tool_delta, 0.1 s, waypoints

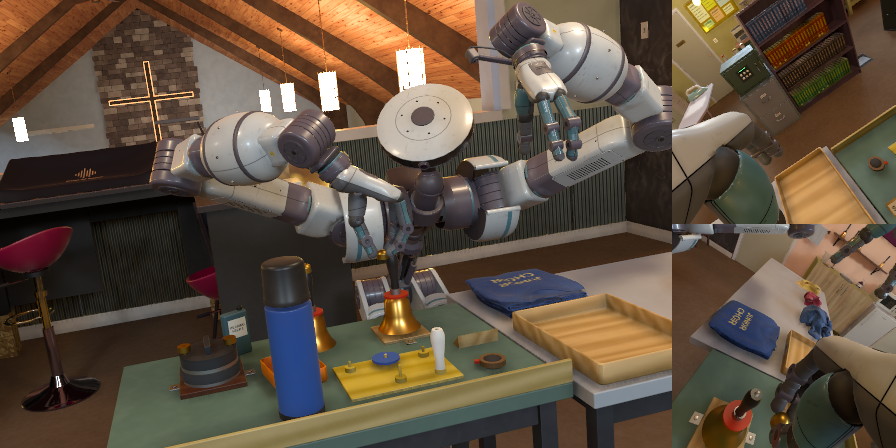R 54 292 1213, 0 100 -1, 100 0 8, 12, tips 22 40 153, 34 72 154, 9 73 154. L 368 139 1212, 0 100 0, -19 0 98, 119, tips 21 14 152, 30 -130 154, 6 -130 154. Base. Camera 483, -2 19 98, 99 11 0

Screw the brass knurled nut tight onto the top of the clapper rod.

R521511484499501495488t500511497i499495498m500494497 L500500500 B499500500
